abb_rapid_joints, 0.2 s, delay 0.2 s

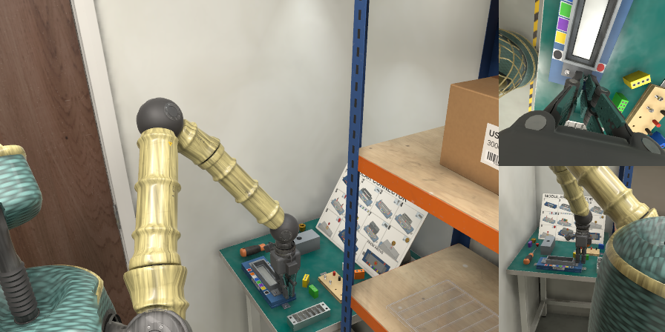R joints 133 -1 -47 125 64 -38 67, 490 -548 47, 1 0 -100, 34 -94 1, 8. Torso joints 563. Camera -611 -378 1009, 90 -6 -43, -10 -99 -6
MoveAbsJ [132.9,-1.3,-47.1,124.7,63.8,-37.7,67.0], vmax, fine, tool0;
g_MoveTo 7.7;
Set_torso [563.0];

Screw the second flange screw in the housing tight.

MoveAbsJ [132.5,-1.6,-47.3,124.6,63.4,-37.9,67.5], vmax, fine, tool0;
g_MoveTo 22.7;
